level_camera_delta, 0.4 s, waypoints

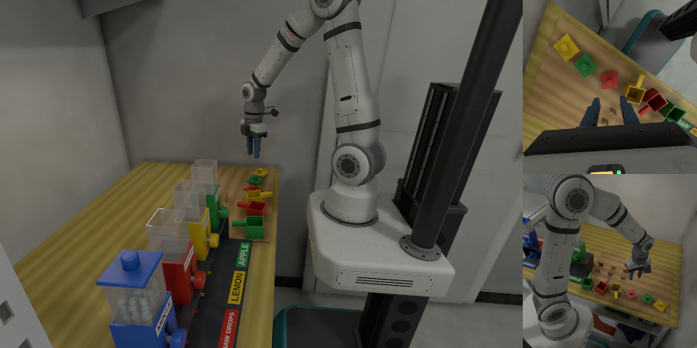R -21 371 948, 1 100 -1, 56 -1 -83, 35. Base. Camera 549, 1 43 90, 100 -2 0

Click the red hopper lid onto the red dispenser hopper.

R498640498500500500500
